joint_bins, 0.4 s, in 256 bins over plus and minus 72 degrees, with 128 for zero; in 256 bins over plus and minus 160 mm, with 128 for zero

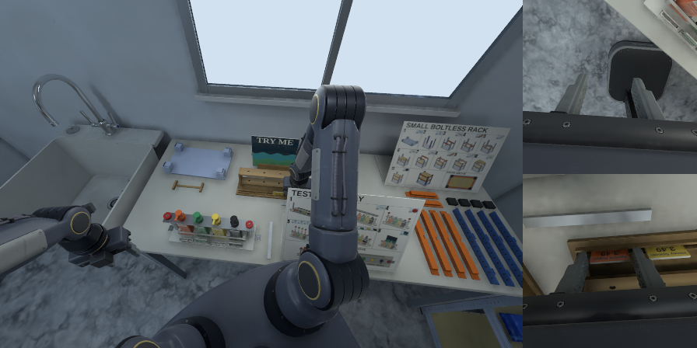R joints 9 45 -23 112 -27 7 -147, 414 -367 37, 15 -9 -99, 51 86 0, 55. L joints 16 13 15 124 -32 48 21, 348 251 212, 0 0 -100, -1 -100 0, 55. Torso joints 592. Base. Head -25 52. Camera 41 -32 799, 56 -26 -79, -42 -91 0

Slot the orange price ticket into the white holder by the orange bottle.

128 128 128 128 128 128 128 98 128 128 128 128 128 128 128 128 128 128 128 128 128 128
